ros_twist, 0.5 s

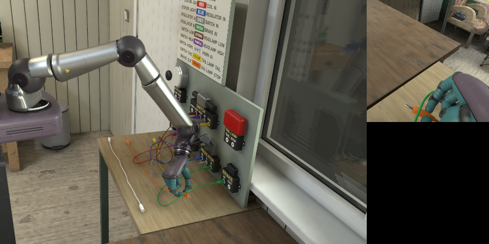R 467 -371 40, 10 -42 -90, -96 -29 2, 0, tips 18 35 107, 19 55 109, 6 45 63, -10 43 56, -22 42 51. Base. Camera -85 -1220 742, 49 78 -39, 86 -50 7

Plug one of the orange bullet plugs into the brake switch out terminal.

twist: {linear: {x: 0.061, y: -0.022, z: 0.013}, angular: {x: -0.01, y: -0.03, z: 0.69}}
gripper: {position: 0.000}
thumb: {thumb_x: 0.000, thumb_y: 0.000, thumb_z: 0.000}
index: {index_x: 0.000, index_y: 0.000, index_z: 0.000}
middle: {middle_x: 0.000, middle_y: 0.000, middle_z: 0.000}
ring: {ring_x: 0.000, ring_y: 0.000, ring_z: 0.000}
little: {little_x: 0.000, little_y: 0.000, little_z: 0.000}
cmd_vel: {linear: {x: 0.000, y: 0.000}, angular: {z: 0.000}}
